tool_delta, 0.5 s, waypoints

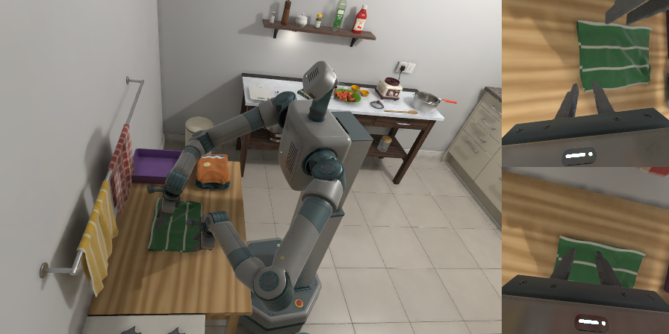R -242 1144 924, -29 96 -2, -12 -2 99, 50. L -73 1161 836, -30 91 27, -12 -31 94, 35. Base. Camera 1238, 9 65 76, 99 -13 0

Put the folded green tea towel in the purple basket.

R512442518499502500500 L496532508528505508500 B500500500
